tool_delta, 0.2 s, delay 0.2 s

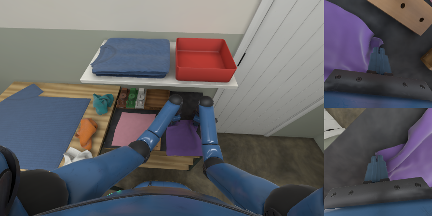R 227 768 419, -2 100 -2, -48 -2 -87, 3. L 75 767 430, 1 100 -2, -26 2 97, 2. Head 3 54. Camera 794, 0 81 58, 100 0 0

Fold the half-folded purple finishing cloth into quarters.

R503485488503501480499 L500512486496500515501 E501500
